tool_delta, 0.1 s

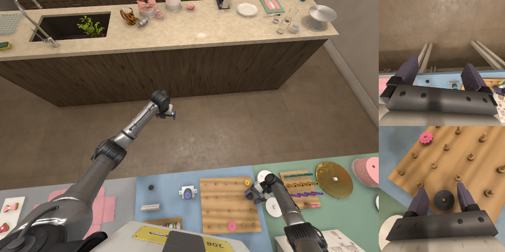R 392 944 -117, -60 60 -53, -67 -1 75, 62. L -142 730 353, 0 100 0, 99 0 -15, 94. Base. Camera 1003, 0 93 36, 100 0 0

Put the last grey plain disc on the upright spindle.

R490500508500500500500 L500500500 B500500500
